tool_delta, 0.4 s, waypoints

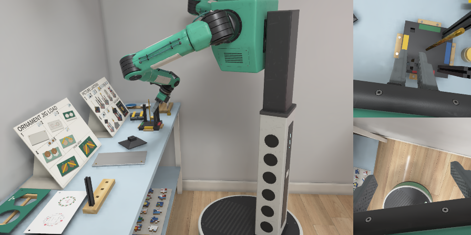R 456 173 1974, -15 93 33, 96 6 27, 110. L -158 515 1626, -55 83 7, 13 0 99, 15. Base. Camera 637, -2 33 94, 100 5 0

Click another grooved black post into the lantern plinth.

R501499500500500500500 L503500495500499499485 B501500499
